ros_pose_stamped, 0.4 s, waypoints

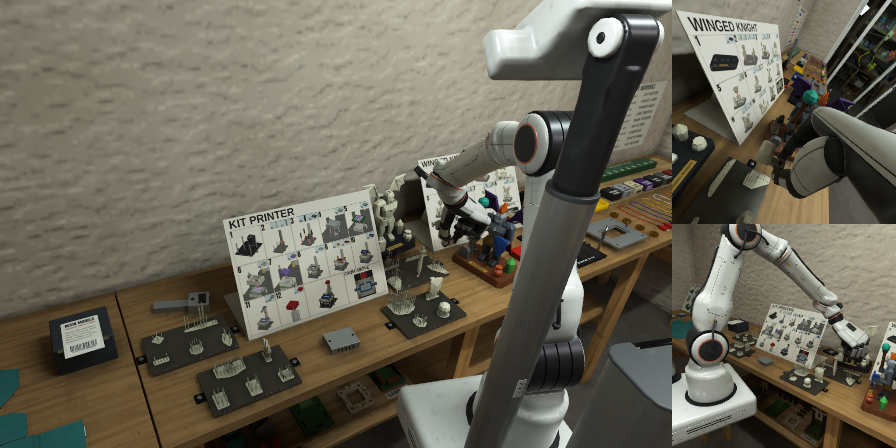R 634 -132 128, 17 5 -98, 30 -95 0, 3, tips 21 49 176, 23 82 178, 9 64 89, -14 61 80, -31 59 72. Base. Camera -433 507 853, 83 -22 -51, -22 -97 6
pose: {position: {x: 0.6342, y: -0.1325, z: 0.1283}, orientation: {x: -0.984, y: -0.153, z: -0.086, w: 0.013}}
gripper: {position: 0.0028}
thumb: {thumb_x: 0.0214, thumb_y: 0.0490, thumb_z: 0.1761}
index: {index_x: 0.0225, index_y: 0.0821, index_z: 0.1783}
middle: {middle_x: 0.0094, middle_y: 0.0642, middle_z: 0.0894}
ring: {ring_x: -0.0141, ring_y: 0.0606, ring_z: 0.0797}
little: {little_x: -0.0311, little_y: 0.0592, little_z: 0.0724}
base: {forward: 0.0000, left: 0.0000, turn_left: 0.000}

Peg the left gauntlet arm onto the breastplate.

pose: {position: {x: 0.7625, y: -0.0752, z: 0.2122}, orientation: {x: -0.978, y: -0.192, z: -0.087, w: 0.006}}
gripper: {position: 0.0000}
thumb: {thumb_x: 0.0235, thumb_y: 0.0700, thumb_z: 0.1691}
index: {index_x: 0.0263, index_y: 0.0589, index_z: 0.1697}
middle: {middle_x: 0.0093, middle_y: 0.0641, middle_z: 0.0892}
ring: {ring_x: -0.0142, ring_y: 0.0602, ring_z: 0.0795}
little: {little_x: -0.0301, little_y: 0.0586, little_z: 0.0729}
